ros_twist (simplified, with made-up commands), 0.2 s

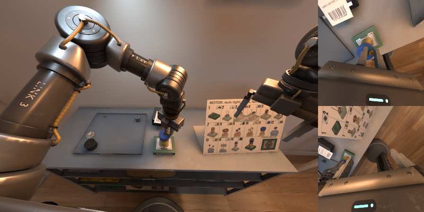R 360 -267 340, 0 0 -100, -64 -77 0, 110. L 438 -8 145, 0 0 -100, -59 -81 0, 20. Base. Camera 133 9 589, 73 8 -67, 11 -99 0

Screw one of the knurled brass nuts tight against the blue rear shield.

right_twist: {linear: {x: 0.000, y: 0.000, z: 0.000}, angular: {x: 0.00, y: 0.00, z: 0.00}}
right_gripper: {position: 0.110}
left_twist: {linear: {x: 0.001, y: 0.004, z: -0.001}, angular: {x: 0.00, y: 0.00, z: 0.58}}
left_gripper: {position: 0.020}
cmd_vel: {linear: {x: 0.000, y: 0.000}, angular: {z: 0.00}}
